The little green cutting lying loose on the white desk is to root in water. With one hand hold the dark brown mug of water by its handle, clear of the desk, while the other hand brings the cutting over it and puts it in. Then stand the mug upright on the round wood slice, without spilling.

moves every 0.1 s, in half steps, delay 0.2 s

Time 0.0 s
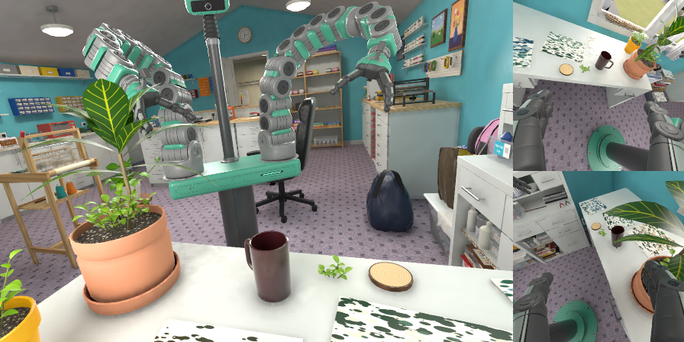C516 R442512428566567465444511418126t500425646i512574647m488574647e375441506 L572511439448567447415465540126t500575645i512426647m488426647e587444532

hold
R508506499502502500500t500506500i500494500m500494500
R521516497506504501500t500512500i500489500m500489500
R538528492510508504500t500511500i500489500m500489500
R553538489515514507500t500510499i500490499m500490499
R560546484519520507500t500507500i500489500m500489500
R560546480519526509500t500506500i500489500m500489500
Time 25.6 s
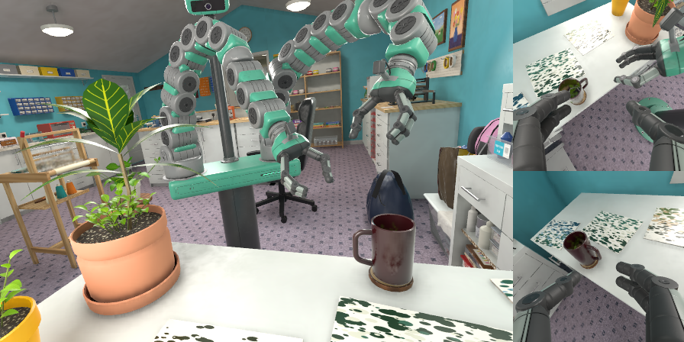C516 R528553392536565433407521470050t500466645i512533647m488533647e484458473 L562529394449580468447500585079t500549646i512452646m488452647e577456474

hold
hold
hold
hold
hold
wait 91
done
